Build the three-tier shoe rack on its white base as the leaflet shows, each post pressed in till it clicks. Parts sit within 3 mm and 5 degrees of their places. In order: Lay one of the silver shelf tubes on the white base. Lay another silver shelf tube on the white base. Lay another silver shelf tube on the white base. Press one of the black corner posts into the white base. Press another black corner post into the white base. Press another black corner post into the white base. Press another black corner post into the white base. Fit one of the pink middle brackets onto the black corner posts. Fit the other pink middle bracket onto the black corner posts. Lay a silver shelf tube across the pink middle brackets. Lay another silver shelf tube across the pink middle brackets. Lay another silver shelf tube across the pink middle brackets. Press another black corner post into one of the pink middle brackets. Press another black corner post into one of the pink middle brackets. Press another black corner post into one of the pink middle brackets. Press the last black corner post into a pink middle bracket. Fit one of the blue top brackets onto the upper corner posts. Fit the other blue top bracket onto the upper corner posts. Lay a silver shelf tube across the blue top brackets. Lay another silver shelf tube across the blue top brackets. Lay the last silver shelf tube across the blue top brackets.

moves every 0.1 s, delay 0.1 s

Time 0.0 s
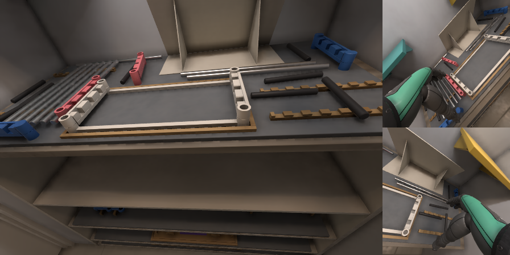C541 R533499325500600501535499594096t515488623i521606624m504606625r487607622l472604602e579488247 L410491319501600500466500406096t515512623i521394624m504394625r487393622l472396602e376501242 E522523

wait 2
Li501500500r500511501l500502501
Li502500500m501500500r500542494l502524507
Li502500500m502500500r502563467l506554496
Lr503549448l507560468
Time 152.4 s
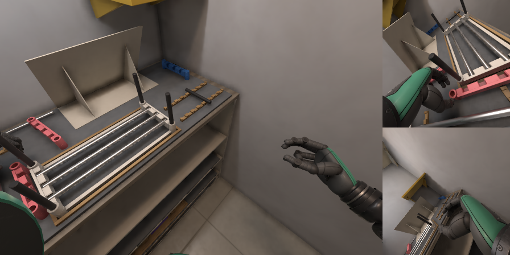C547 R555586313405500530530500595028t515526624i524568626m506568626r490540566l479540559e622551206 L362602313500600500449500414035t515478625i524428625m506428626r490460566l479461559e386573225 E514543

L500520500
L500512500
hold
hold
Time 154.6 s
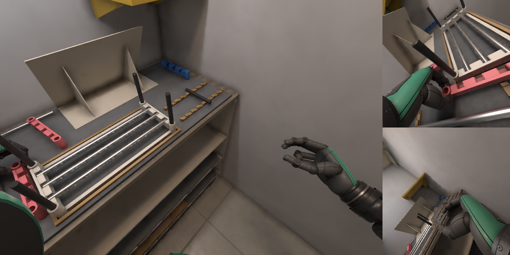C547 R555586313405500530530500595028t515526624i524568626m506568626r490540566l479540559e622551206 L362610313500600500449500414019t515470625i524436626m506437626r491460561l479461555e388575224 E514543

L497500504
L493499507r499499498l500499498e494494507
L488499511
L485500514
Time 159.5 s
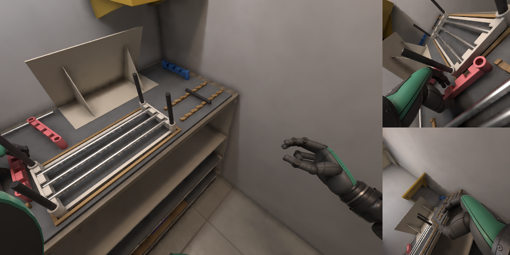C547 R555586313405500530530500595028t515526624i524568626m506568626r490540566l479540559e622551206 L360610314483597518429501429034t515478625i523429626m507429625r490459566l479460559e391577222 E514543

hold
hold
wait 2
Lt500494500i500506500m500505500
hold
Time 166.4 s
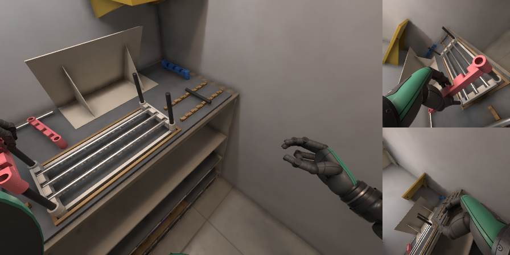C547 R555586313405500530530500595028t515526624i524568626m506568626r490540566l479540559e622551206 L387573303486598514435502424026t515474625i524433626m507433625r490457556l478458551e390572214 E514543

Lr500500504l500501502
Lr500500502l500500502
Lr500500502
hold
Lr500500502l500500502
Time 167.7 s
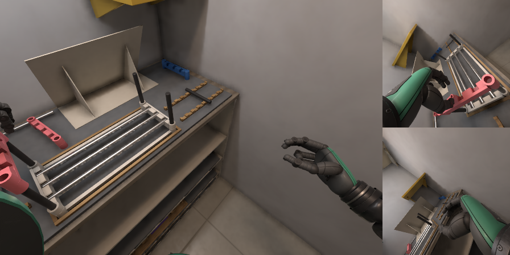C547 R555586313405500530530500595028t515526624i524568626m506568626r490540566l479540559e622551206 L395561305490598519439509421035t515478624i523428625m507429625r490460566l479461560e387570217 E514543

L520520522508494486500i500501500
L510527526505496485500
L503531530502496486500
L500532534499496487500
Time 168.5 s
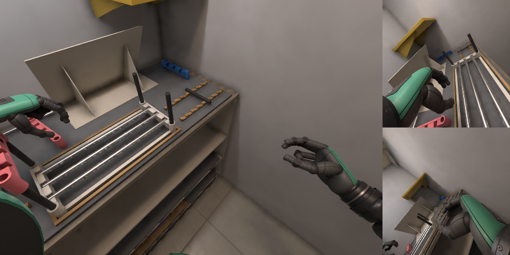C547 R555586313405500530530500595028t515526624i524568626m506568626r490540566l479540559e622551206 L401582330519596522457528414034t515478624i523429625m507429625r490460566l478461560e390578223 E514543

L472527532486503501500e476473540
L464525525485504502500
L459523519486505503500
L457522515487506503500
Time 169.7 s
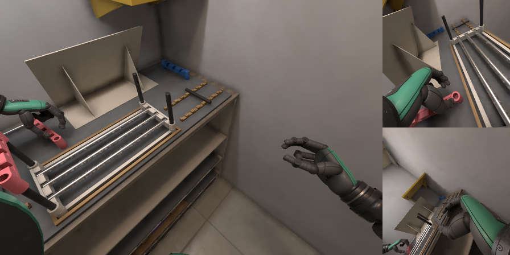C547 R555586313405500530530500595028t515526624i524568626m506568626r490540566l479540559e622551206 L378602344517598489449499414034t515478624i523429625m507429625r490460566l478461560e377560251 E514543

L484506506
L479508508
L478508509
L478509508
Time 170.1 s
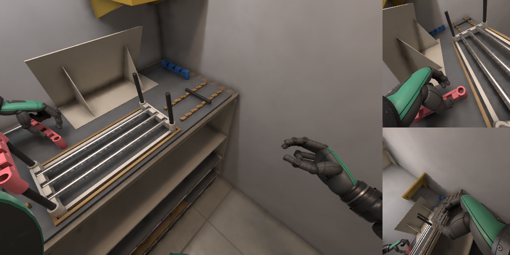C547 R555586313405500530530500595028t515526624i524568626m506568626r490540566l479540559e622551206 L372604346517598489448499414034t515478624i523429625m507429625r490460566l478461560e377559254 E514543

L481511507e501492515
L488515504
L495516502
L500511501
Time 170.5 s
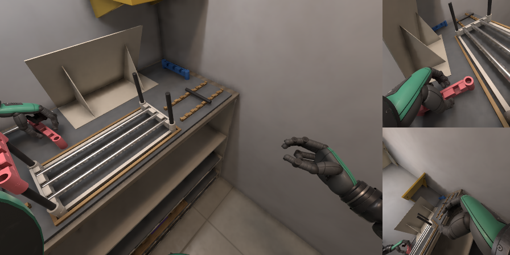C547 R555586313405500530530500595028t515526624i524568626m506568626r490540566l479540559e622551206 L366609348517598489448499414034t515478624i523429625m507429625r490460566l478461560e378556260 E514543

hold
L500500500
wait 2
Lt500496500i500504500m500505500
hold
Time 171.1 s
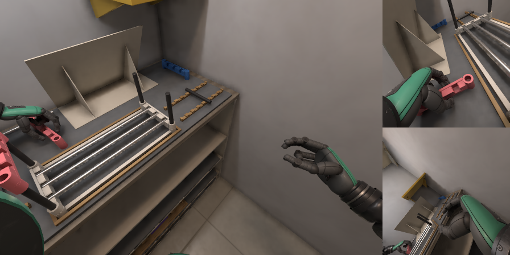C547 R555586313405500530530500595028t515526624i524568626m506568626r490540566l479540559e622551206 L365612348517598489449499414034t515478624i523429625m507429625r490460566l478461560e378557261 E514543

Li500504500m500505500
Lt500497500i500504500m500505500
Lt500497500i500504500m500505500
Lt500497500i500504500m500506500
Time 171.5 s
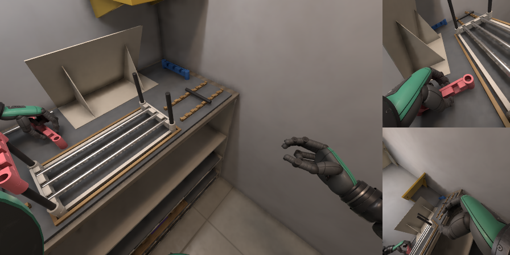C547 R555586313405500530530500595028t515526624i524568626m506568626r490540566l479540559e622551206 L365612348517598489449499414025t515474624i523434625m507434625r490460566l478461560e378557261 E514543

Lt500501500i500504500m500501499
Li500505500
Lt500498500i501500500m500502499
Lt500490498i500502499m499505499r500500499l501499499
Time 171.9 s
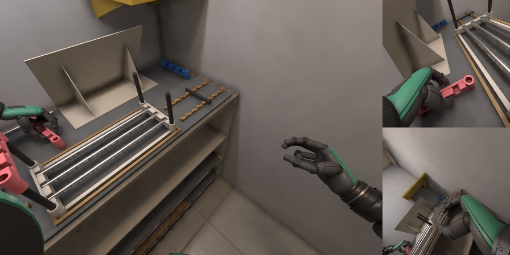C547 R555586313405500530530500595028t515526624i524568626m506568626r490540566l479540559e622551206 L365612348517598489449499414022t515474624i524439626m507437625r490460566l478461560e378557261 E514543

Lt501484496i499504498m499508498r500500497l501500497
Lt501482495i498507498m499509497l501500497
Lr500500497
Li499508497m500509496r500500497l501500497
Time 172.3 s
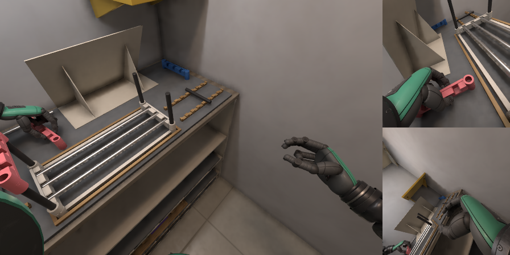C547 R555586313405500530530500595028t515526624i524568626m506568626r490540566l479540559e622551206 L365612348517598489449499414019t515472624i524438625m506439625r490460564l479461558e378557261 E514543

Lr500500497
Lr500500497l500500498
Li499507498r500500497l500500498
L500497500
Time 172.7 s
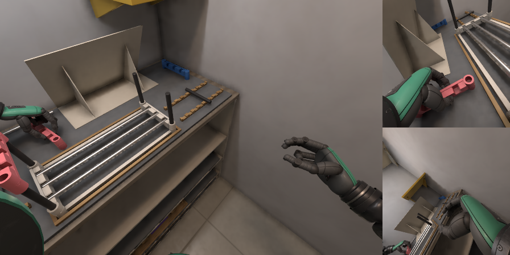C547 R555586313405500530530500595028t515526624i524568626m506568626r490540566l479540559e622551206 L365612348517598489449499414018t515472624i523439625m507439625r491460560l479461554e378557261 E514543

L501484500r500499498l500499498
L504470500
L522467501500499501500
L541472501500498502500r499499499l500499499
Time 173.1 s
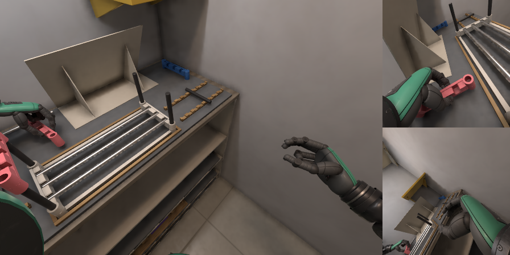C547 R555586313405500530530500595028t515526624i524568626m506568626r490540566l479540559e622551206 L366606348517598489449499414018t515472624i523439625m507439625r491460558l479460552e377555259 E514543

L554480500499497502500
L557484501499497501500
L558488501499497501500t501483495m499509496r500498499l500499499e499500493
L558488502500497501500
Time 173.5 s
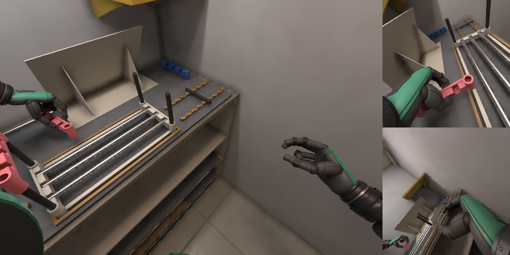C547 R555586313405500530530500595028t515526624i524568626m506568626r490540566l479540559e622551206 L385597349515598488452497413018t515472624i523439625m507439625r490459557l478459551e376557254 E514543

L558487503500497501500
L558485505500498501500
L557483507500499501500
L555481509500500501500e496462523
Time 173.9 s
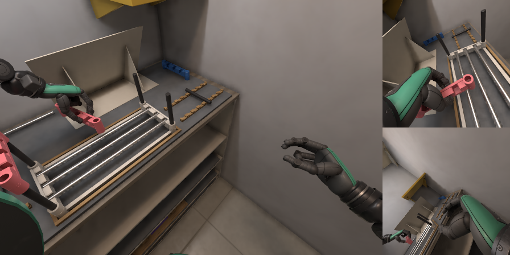C547 R555586313405500530530500595028t515526624i524568626m506568626r490540566l479540559e622552206 L406593351514598489455496411018t515472624i523439625m506439625r490457556l478458551e376554255 E514543

L548479511501501501500e497444526
L540478513502502501500e501423527
L537475515502503500500e512420529
L540472517501505499500e523429532
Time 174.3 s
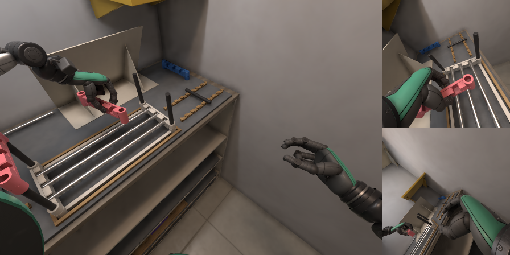C547 R555586313405500530530500595028t515526624i524568626m506568626r490540566l479540559e622551206 L427585355511599489454495411018t515472624i523439625m506439625r490457556l478458551e375532265 E514543

L545469519501506498500e528447532
L546467520501508498500
L546466520501509497500
L545466519500510496500
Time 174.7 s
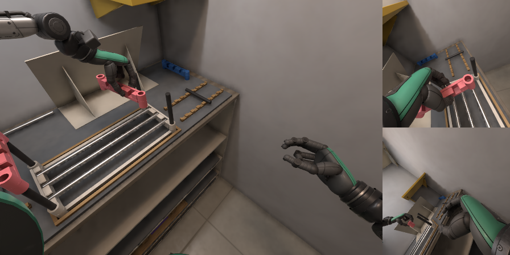C547 R555586313405500530530500595028t515526624i524568626m506568626r490540566l479540559e621551206 L446573363511599489446497416018t515472624i523439625m506439625r490457556l478458551e385508277 E514543

L540474516500509495500
L530491512500508496500
L517504507500506498500
L506505503
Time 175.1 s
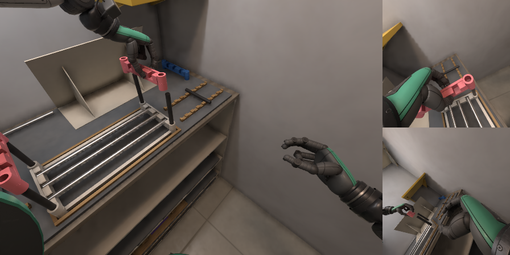C547 R555586313405500530530500595028t515526624i524568626m506568626r490540566l479540559e621551206 L462564370515598487436499424018t515472624i523439625m506439625r490457556l478458551e395503288 E514543

hold
hold
hold
L501503500502501501500
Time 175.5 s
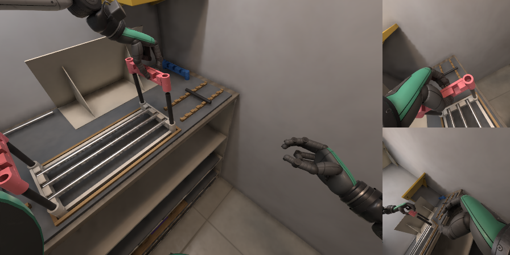C547 R555586313405500530530500595028t515526624i524568626m506568626r490540566l479540559e622551206 L464565371515598486434500425018t515472624i523439625m506439625r490457556l478458551e396504290 E514543

L502506501503502503500
L502507500
L501504500501501501500
L500504500
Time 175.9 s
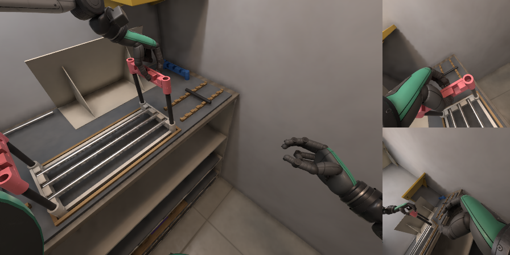C547 R555586313405500530530500595028t515526624i524568626m506568626r490540566l479540559e622551206 L464567371512599489432500426018t515472624i523439625m506439625r490457556l478458551e397504290 E514543

L500504500
L500504500
L500504500
hold
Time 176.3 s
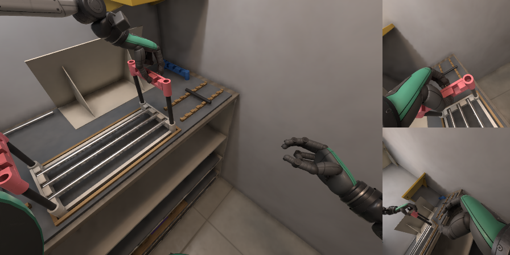C547 R555586313405500530530500595028t515526624i524568626m506568626r490540566l479540559e622551206 L465569371512599489432500427018t515472624i523439625m506439625r490457556l478458551e397504290 E514543

hold
hold
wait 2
L500502500
L500505500499500500500
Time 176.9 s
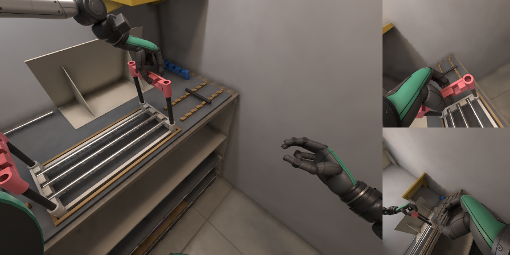C547 R555586313405500530530500595028t515526624i524568626m506568626r490540566l479540559e622551206 L464570371512599489432500427018t515472624i523439625m506439625r490457556l478458551e397505290 E514543

L500508500
L500508500
L500506499
L500504499
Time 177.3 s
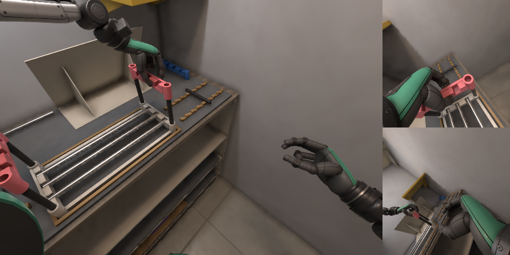C547 R555586313405500530530500595028t515526624i524568626m506568626r490540566l479540559e622551206 L464572371512598488432499427018t515472624i523439625m506439625r490457556l478458551e397505291 E514543

Lt500483495m500510495
hold
hold
Lt500491498i499503499m499505498
Lt500499500i500499500m499500500
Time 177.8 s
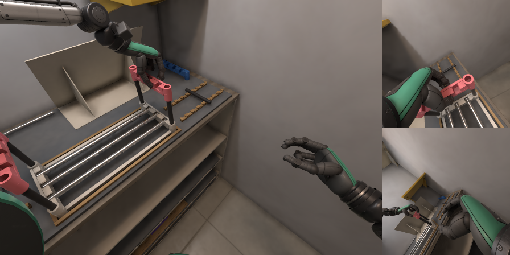C547 R555586313405500530530500595028t515526624i524568626m506568626r490540566l479540559e622551206 L465573371512598488432499427019t515473624i523439625m506439625r490457556l478458551e397506291 E514543

Lt500501500m500499500
Lt500501500i500499500m500499500
Lt500502500i500498500m500498500
Lt500502500i500497500m500497500
Lt500506500i500493500m500492500r500500503l500501503
L500500500t500504500i500493500r500501504
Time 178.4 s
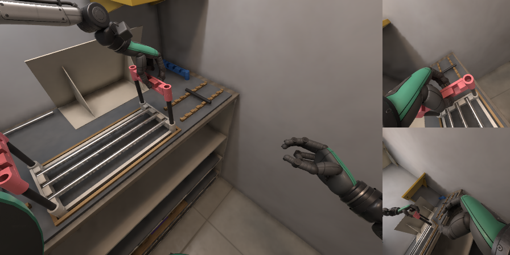C547 R555586313405500530530500595028t515526624i524568626m506568626r490540566l479540559e622551206 L464573371512598488432499427026t515476624i523435625m506435625r490457556l478458551e397506291 E514543

Lt500501500m500495500r500502507l501502506
Ll500501503
Lr500499503
Lr500500502l500500502
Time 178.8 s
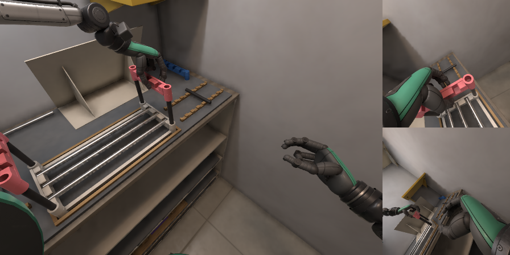C547 R555586313405500530530500595028t515526624i524568626m506568626r490540566l479540559e622551206 L464574371512599488432499427034t515478624i523429625m506429625r490459563l478460556e397506291 E514543

L499493500r500500502
L499482501
L498473502r500501501l501500502
L498473502
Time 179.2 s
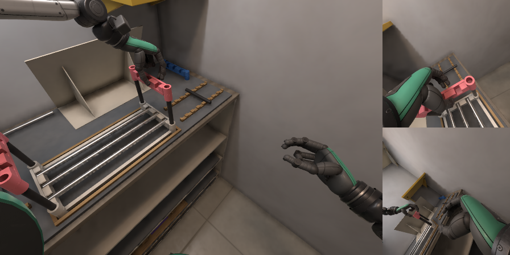C547 R555586313405500530530500595028t515526624i524568626m506568626r490540566l479540559e622551206 L464569371512599488432500427034t515478624i523429625m506429625r490459565l478460558e397505291 E514543

L488475499500497500500
L471477493501492501500
L455481488501487501500
L448488484501485501500
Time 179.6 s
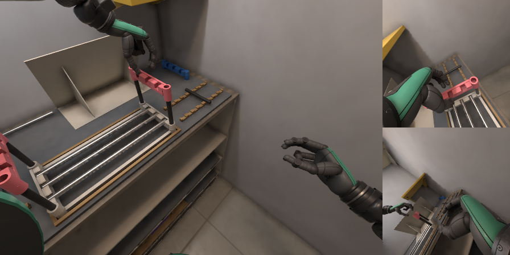C547 R555586313405500530530500595028t515526624i524568626m506568626r490540566l479540559e621551206 L459560371512599489436500423034t515478624i523429625m506429625r490460566l479460559e393503286 E514543

L447497484501485502500
L448505484500486502500
L450511484500486502500
L453514484500486501500
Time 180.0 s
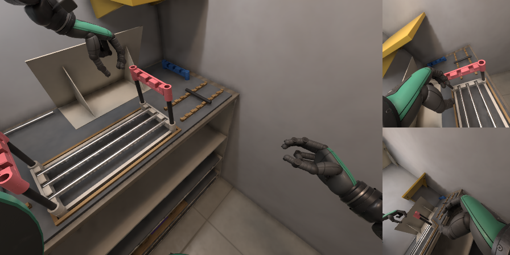C547 R555586313405500530530500595028t515526624i524568626m506568626r490540566l479540559e622551207 L438558364513599493453500412034t515478624i523429625m506429625r490460566l479460559e381510272 E514543

L456516485500487501500
L455519486500486502500e499590486
L453522486500485503500e506573482
L451524486499484503500
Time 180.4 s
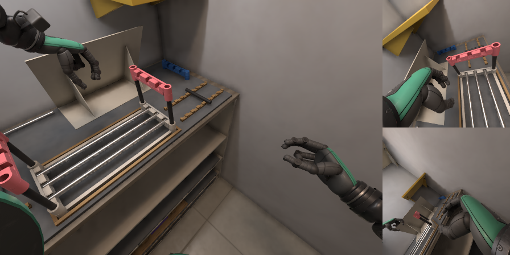C547 R555586313405500530530500595028t515526624i524568626m506568626r490540566l479540559e622551206 L417565357513599497473501404034t515478624i523429625m506429625r490460566l479460559e375542263 E514543

L451525487499484503500
L452527488500484503500
L452528489500484504500
L453528490501483504500
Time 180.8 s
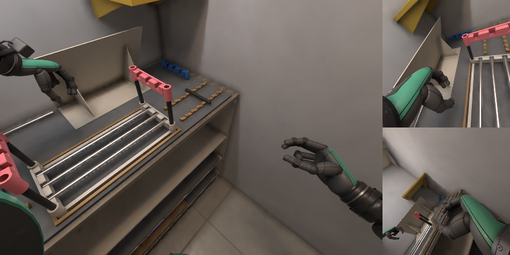C547 R555586313405500530530500595028t515526624i524568626m506568626r490540566l479540559e621551206 L398575352510599500495501400034t515478624i523429625m506429625r490460566l479460559e378561254 E514543

L453528492501482504500
L453528493501482503500
L452527493501483503500
L451525493501483503500e504508486
